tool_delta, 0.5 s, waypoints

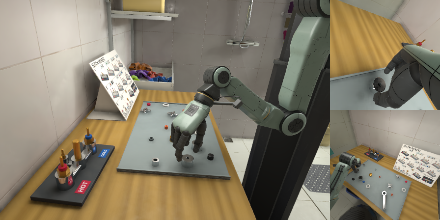R 95 397 552, 0 100 0, -76 0 -65, 36, tips 20 18 149, 20 95 150, 8 52 90, -14 48 80. Base. Camera 456, 2 41 91, 100 -5 0

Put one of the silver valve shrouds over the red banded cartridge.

R500500524500500500489t500507500i500489500m500500500r500500500 B500500500
